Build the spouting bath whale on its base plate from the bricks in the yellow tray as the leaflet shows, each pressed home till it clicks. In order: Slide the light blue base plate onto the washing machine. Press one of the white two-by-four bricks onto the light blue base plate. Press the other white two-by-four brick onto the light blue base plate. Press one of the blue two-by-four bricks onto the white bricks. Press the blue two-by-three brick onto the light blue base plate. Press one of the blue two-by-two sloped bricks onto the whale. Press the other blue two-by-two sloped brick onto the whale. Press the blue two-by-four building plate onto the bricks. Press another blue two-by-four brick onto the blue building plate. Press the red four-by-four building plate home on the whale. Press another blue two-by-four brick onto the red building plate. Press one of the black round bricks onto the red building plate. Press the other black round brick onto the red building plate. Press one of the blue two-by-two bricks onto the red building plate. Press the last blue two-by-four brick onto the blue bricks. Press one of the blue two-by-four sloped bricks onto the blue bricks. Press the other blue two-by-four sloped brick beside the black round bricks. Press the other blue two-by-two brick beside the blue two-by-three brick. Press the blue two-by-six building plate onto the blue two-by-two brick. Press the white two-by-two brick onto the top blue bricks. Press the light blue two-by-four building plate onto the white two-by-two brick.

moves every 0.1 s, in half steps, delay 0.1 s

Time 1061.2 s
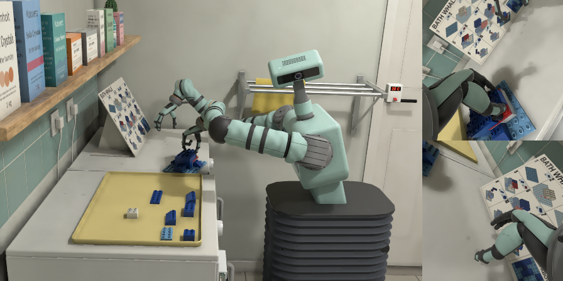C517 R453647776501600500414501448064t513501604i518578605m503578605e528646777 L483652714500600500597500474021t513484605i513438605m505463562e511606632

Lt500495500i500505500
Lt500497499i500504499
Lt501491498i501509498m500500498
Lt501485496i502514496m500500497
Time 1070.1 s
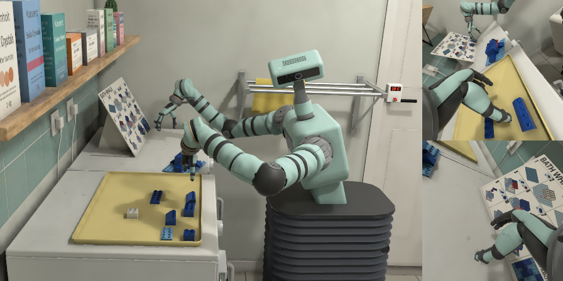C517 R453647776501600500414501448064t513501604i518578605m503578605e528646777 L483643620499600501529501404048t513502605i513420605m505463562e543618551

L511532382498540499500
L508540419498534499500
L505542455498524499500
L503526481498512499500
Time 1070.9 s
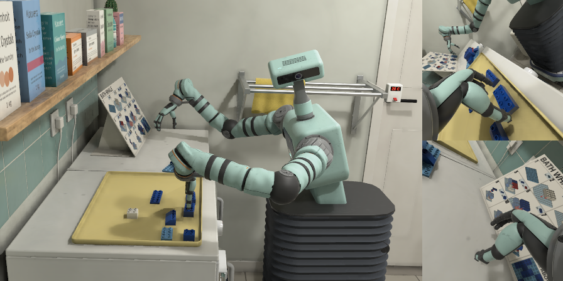C517 R453647776501600500414501448064t513501604i518578605m503578605e528646777 L486654593500600500495500400048t513502605i513420605m505463562e550621547

L503500504
L502504505
L502510505
L504516502498500499500
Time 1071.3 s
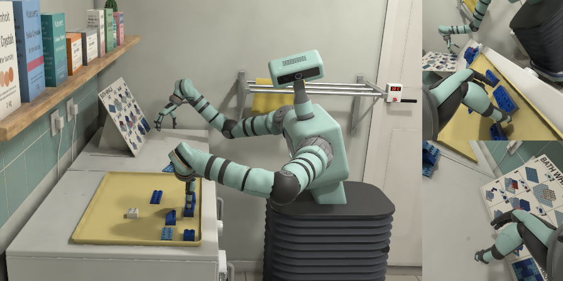C517 R453647776501600500414501448064t513501604i518578605m503578605e528646777 L486654594500600500495500400048t513502605i513420605m505463562e550621547

L503520499
L502520501
L502512501
L503504499t500499500i500503500
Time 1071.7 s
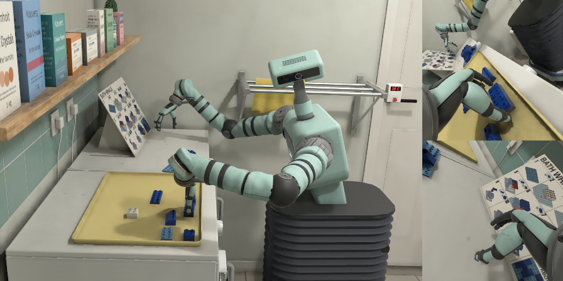C517 R453647776501600500414501448064t513501604i518578605m503578605e528646777 L486659594500600500495500400048t513502605i513420605m505463562e550623547

Lt500493500i500505500
Lt500490500
Li500505500
Lt500501500
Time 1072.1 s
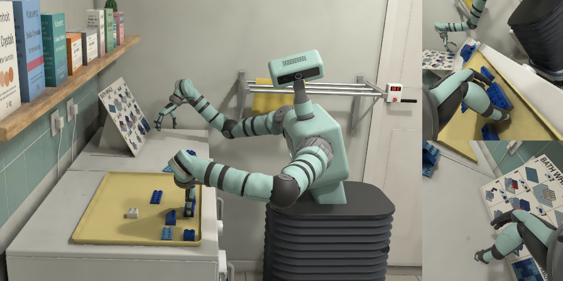C517 R453647776501600500414501448064t513501604i518578605m503578605e528646777 L486660594500600500496500400041t513497605i513424605m505463562e550624547

Lt500495500i500513500m500500499
Lt501486500i501519499m500500497
Lt501481500i501519499
Lt501478499i502519499m500500497
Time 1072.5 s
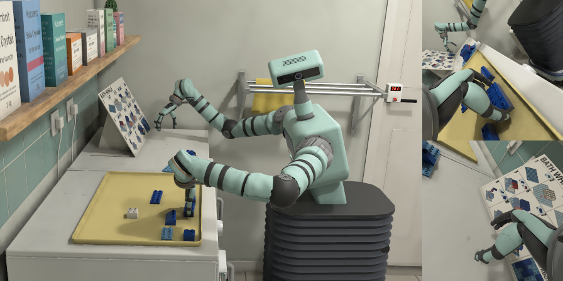C517 R453647776501600500414501448064t513501604i518578605m503578605e528646777 L486660594500600500495500400041t513498605i513427605m505463561e550624547

Lm500500497
Li501520498
Lm500500497
L502492501
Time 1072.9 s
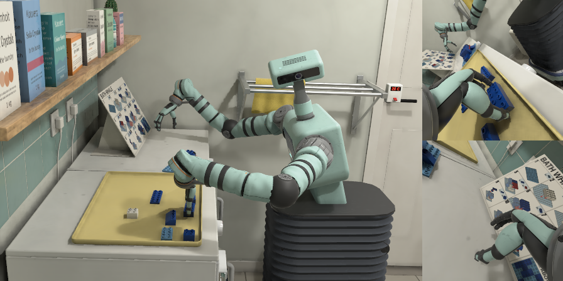C517 R453647776501600500414501448064t513501604i518578605m503578605e528646777 L486660594500600500495500400039t513497605i513426606m506463557e550624547

L502470501
L504446506500496500500m500500498
L501432538500480500500
L498430575500464500500
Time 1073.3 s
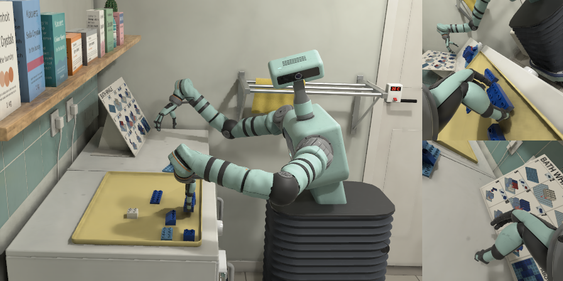C517 R453647776501600500414501448064t513501604i518578605m503578605e528646777 L486654595500600499497500400040t513497605i512427605m506463555e550621547

L496444601500458500500m500499499
L496462619502458501500
L495474625502460501500
L494480627502462501500
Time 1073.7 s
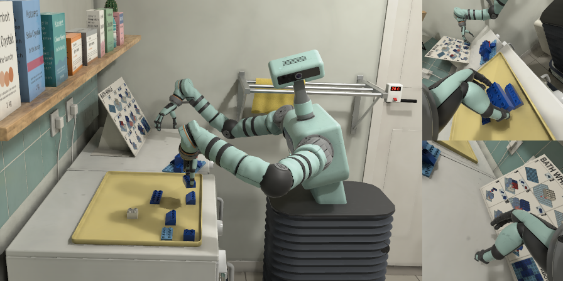C517 R453647776501600500414501448064t513501604i518578605m503578605e528646777 L484643615501600499526499403040t513497605i512427605m506462553e544617551

L495484628503462504500
L495488628503464504500
L495490628502464501500
L495492628502464501500
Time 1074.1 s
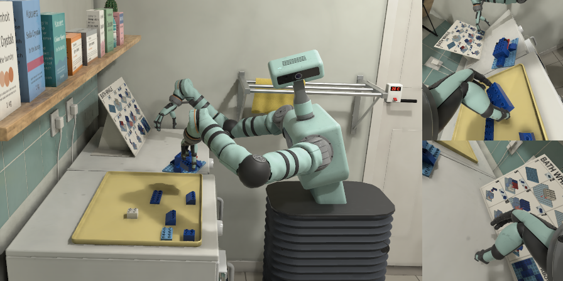C517 R453647776501600500414501448064t513501604i518578605m503578605e528646777 L483640640501600499549499413040t513497605i512427605m506462553e530615563

L495496628501464503500
L495498628501462503500
L495500628501462503500
L495504628503462504500
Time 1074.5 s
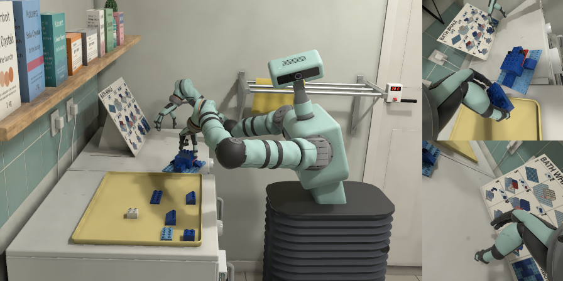C517 R453647776501600500414501448064t513501604i518578605m503578605e528647777 L481639671502600499574498433040t513497605i512427605m506462553e515608585

L496510622503460504500e475486638
L497518611501458503500t499480498
L499526576501466503500
L500530540501476503500
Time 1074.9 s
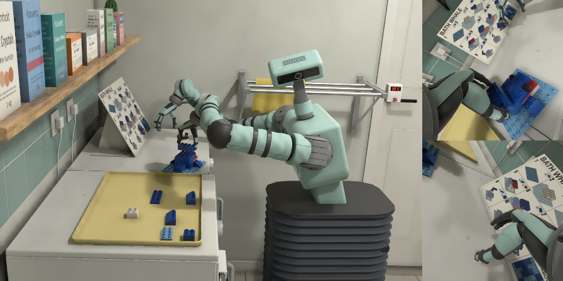C517 R453647776501600500414501448064t513501604i518578605m503578605e528646777 L479642698502600499591498458040t513497605i512427605m506462553e510603614

L500520513501486503500
L502504501
Lt502479499i502520498
L503496499502502501500
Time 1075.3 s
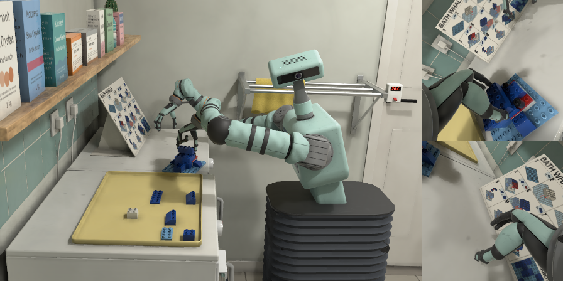C517 R453647776501600500414501448064t513501604i518578605m503578605e528646777 L479647703501600499595499469040t511497604i512427605m506462553e510604622

hold
hold
L504498497500498500500
L504500497500496500500
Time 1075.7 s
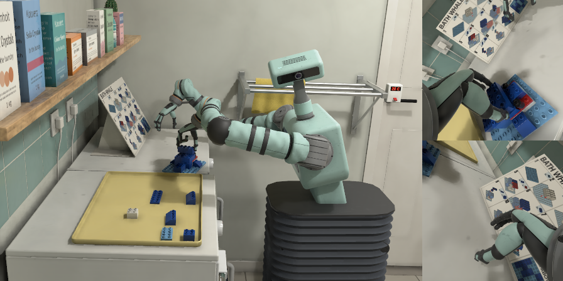C517 R453647776501600500414501448064t513501604i518578605m503578605e528646777 L479647704500600500595500468040t512497604i513427605m506462553e510604621

L504502497
L504502497
L505502498
L506500501
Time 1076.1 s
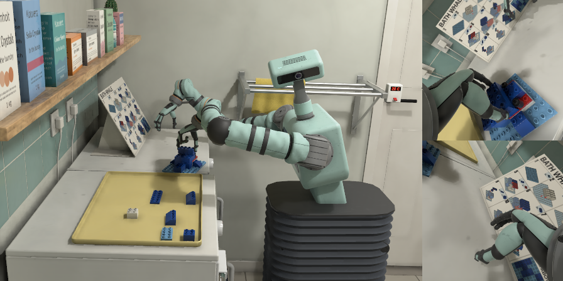C517 R453647776501600500414501448064t513501604i518578605m503578605e528646777 L479648704500600500595500470040t512497604i513427605m506462553e510604621

L504498502
L499498502
L496500498
L497500492
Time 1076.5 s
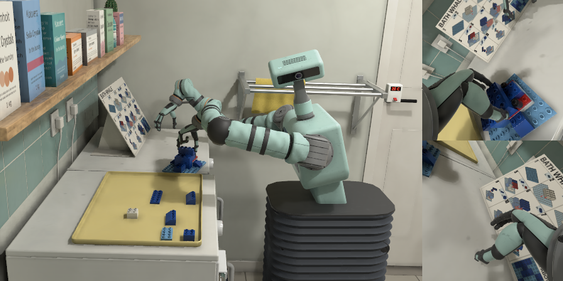C517 R453647776501600500414501448064t513501604i518578605m503578605e528646777 L479648704500600500595500470040t512497604i513427605m506462553e510604622

L501500489
L505500491
L505498494
hold
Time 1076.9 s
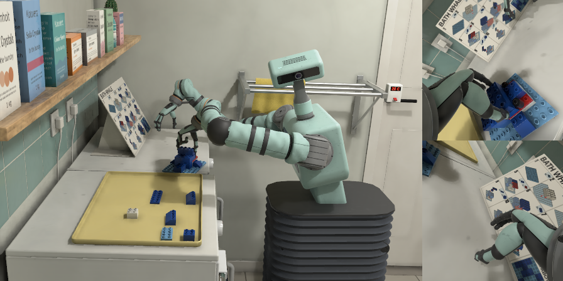C517 R453647776501600500414501448064t513501604i518578605m503578605e528646777 L479648703500600500595500470040t512497604i513427605m506462553e510604621

hold
L504498497t502484500i501515499
L504496497t500495500i500505500
Lt500501500i500499500
L502492496t500502500i500499500
L502476496t500502500i500499500
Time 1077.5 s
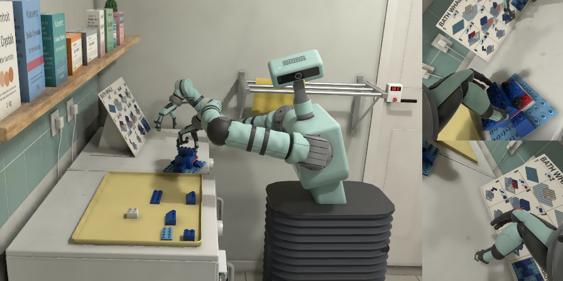C517 R453647776501600500414501448064t513501604i518578605m503578605e528646777 L479648703500600500595500470042t512498604i513425605m506462553e510604621

L501462498t501496500i500504500m500501509
L492472503t501488500i500511500m500501508
L482490504t501481500i501518499m500500503
L476498503t500499500i500501500m500500503
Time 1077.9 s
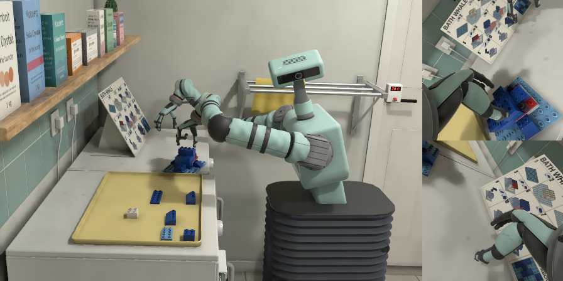C517 R453647776501600500414501448064t513501604i518578605m503578605e528646777 L478643703500600500595500470037t513495604i513429605m506464559e510601621

L479498503t499500500i499501500
L488496501t499500500
L498496499t500497500
Lt500499500
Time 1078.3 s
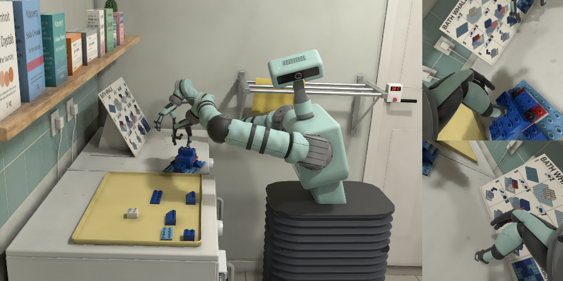C517 R453647776501600500414501448064t513501604i518578605m503578605e528646777 L473643704501600500595499470027t512489605i512435605m506464562e510603623

Lt501493499i501509499m500500499
Lt500498500i500501500m499500500
L502504496t501493499i501506499
L504512497t500501500i500496500m500500501
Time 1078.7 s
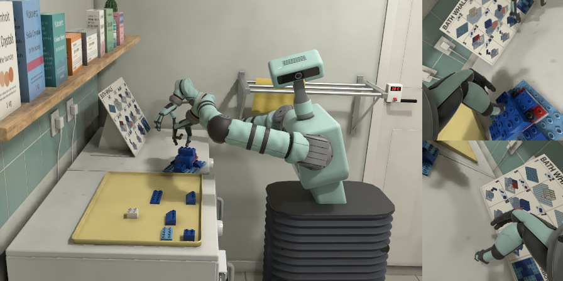C517 R453647776501600500414501448064t513501604i518578605m503578605e528646777 L473643704500600500595500470020t513484604i513439605m505464562e510603623

L504518497
L504520497
L504524497t499503501
L501528498t499504501
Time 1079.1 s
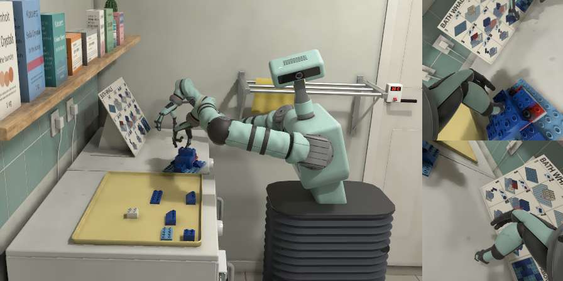C517 R453647776500600500414500448064t513501604i518578605m503578605e528646777 L474646704500600500595500470019t513482604i513436605m505464563e510604623

L499526497t499506501
hold
Lt499508502
Lt499508502
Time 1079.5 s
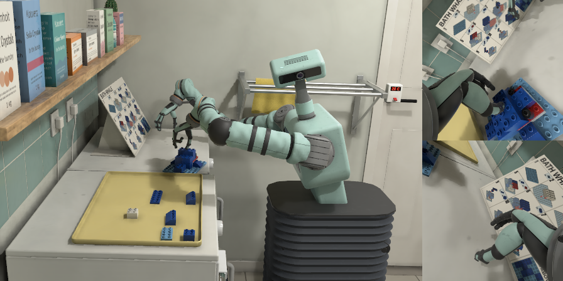C517 R454647776501600500414500448064t513501604i518578605m503578605e528646776 L474646704501600500595499470019t513482603i513436605m505464563e510605623

L501522498t499509502
L501508498t499509502
L501494498t499510502
L504484497
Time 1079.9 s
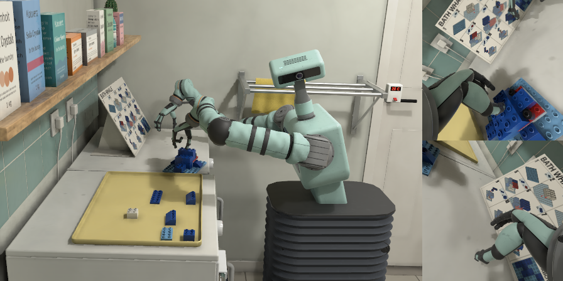C517 R453648776501600500414501448064t513501604i518578605m503578605e528647776 L473646704502600500595498470021t513484604i513436605m505464563e510605623

L508476497500504504500t499507501
L513476497501522503500t500501500
L514488498502540501500t500496499
L514498498500548500500t501494499
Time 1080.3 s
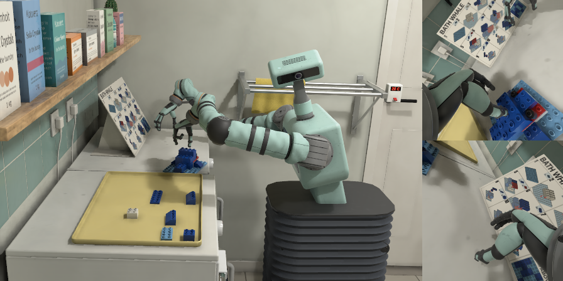C517 R453647776501600500414500448064t513501604i518578605m503578605e528646777 L475642704500600500591500459029t512491605i513436605m505464563e510604622

L514500498500550500500t500495499
L516498499500552500500
L516498499500552500500
L516498499501550498500
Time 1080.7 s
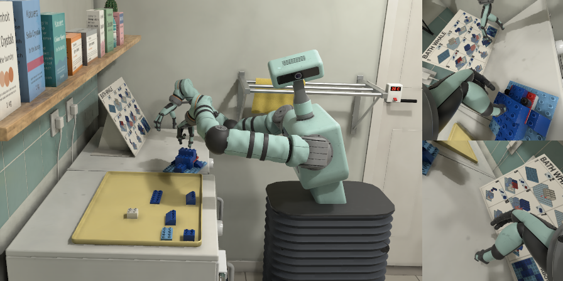C517 R453647776501600500414501448064t513501604i518578605m503578605e528646777 L477643704500600499568500427023t513486604i513436605m505464563e509610616

L514498498501546498500
L510502498502530501500
L504508500
L503516499
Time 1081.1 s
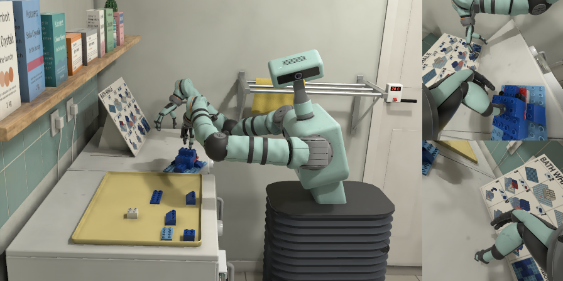C517 R453647776501600500414501448064t513501604i518578605m503578605e528646777 L480643705500600500546500411023t513486604i513436605m505464563e508616614

L502522496
L502520496
L501522498
L499524497
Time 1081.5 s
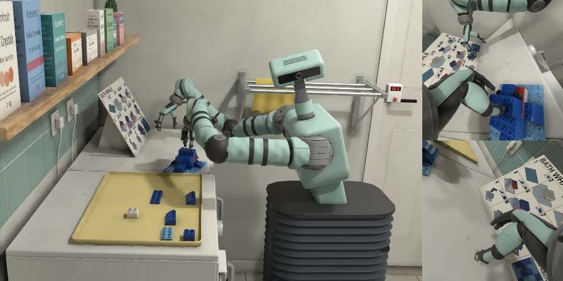C517 R453647776500600500414500448064t513501604i518578605m503578605e528646777 L480646705500600500546500411022t511484604i513436605m505464563e508617614

Lt503502501
L498522499t503503502
hold
L498520499t504503502
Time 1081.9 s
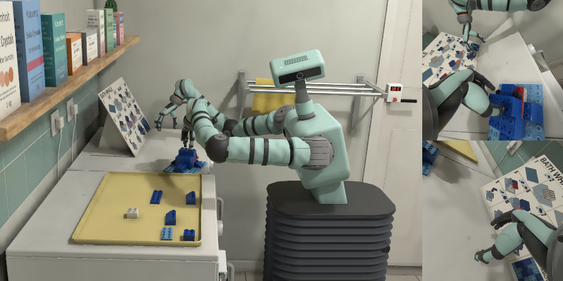C517 R453647776501600500414500448064t513501604i518578605m503578605e528646776 L480646705500600499546499411022t511484603i513436605m505464563e508617615

L499508497
L499496497t504503502
L501484498t504504502
L504478497
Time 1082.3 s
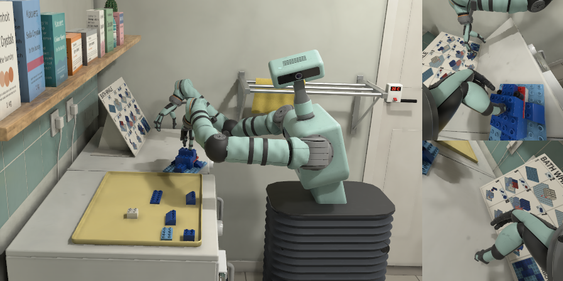C517 R453648776501600500414501448064t513501604i518578605m503578605e528647777 L479645705500600499546499411023t514486605i513436605m505464563e508617615

L506482496t501502500
L506490496t498499499
L505496496500500500500t498498499
Lt498498499
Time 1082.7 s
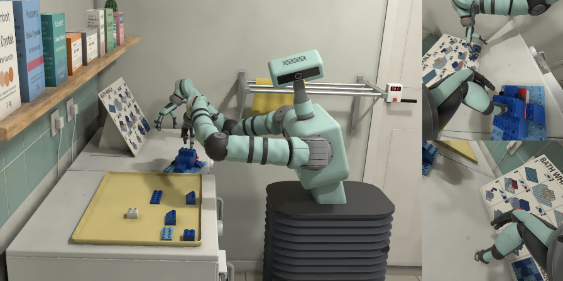C517 R453647776501600500414500448064t513501604i518578605m503578605e528646777 L480643704500600500546500411025t515487605i513436605m505464563e508615614

L504502497
L504508497
L504514497
L504518497
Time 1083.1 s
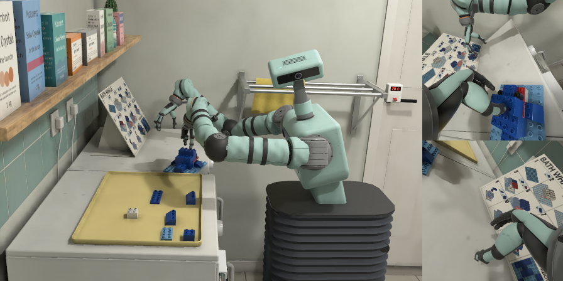C517 R453647776501600500414501448064t513501604i518578605m503578605e528646777 L480644704500600500546500411023t513486605i513436605m505464563e508616614

L502520496
L501526498
hold
L498526499
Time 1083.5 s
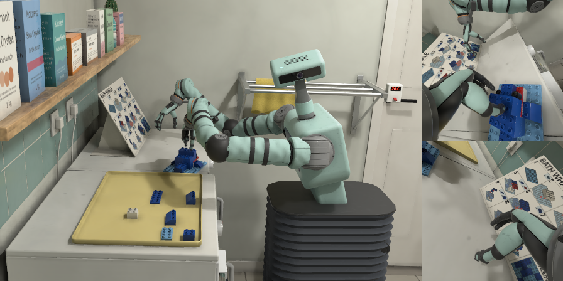C517 R454647776500600500414500448064t513501604i518578605m503578605e528646777 L481645704500600499546499411022t511484604i513436605m505464563e508617614

hold
Lt502501501
L499522497t502501502
L499508497
L497492496t503506502i500496501
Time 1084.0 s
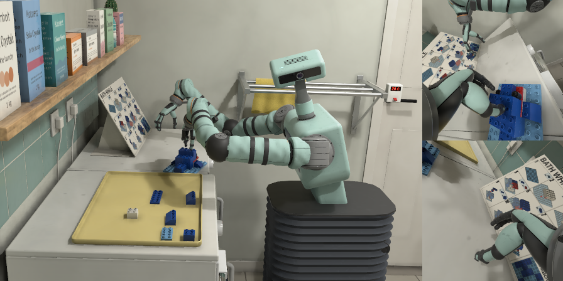C517 R453647776501600500414500448064t513501604i518578605m503578605e528646776 L481645704501600498546498411022t512485604i513436605m505464563e508616614

L500474487504502502500t502514501i500490501
L507456468504508502500t501520499i500485500
L512456428504512502500t499513499
L513468390502516501500t499506499
